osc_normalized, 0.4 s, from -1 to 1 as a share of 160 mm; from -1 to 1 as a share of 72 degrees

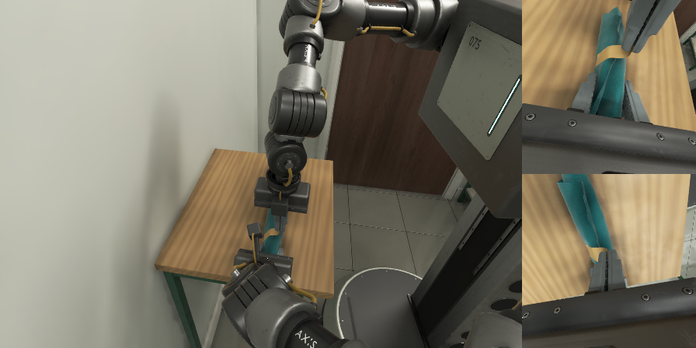R 468 62 61, 0 0 -100, -99 15 0, 1. L 490 106 18, -13 -81 -57, -99 15 0, 36. Base. Camera 489 521 589, 4 -77 -63, -100 -5 0

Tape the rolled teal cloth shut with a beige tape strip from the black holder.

[-0.047, 0.008, -0.096, 0.000, 0.000, 0.000, 1.00, 0.000, 0.000, 0.000, 0.000, 0.000, 0.000, 0.29, 0.000, 0.000, 0.000]
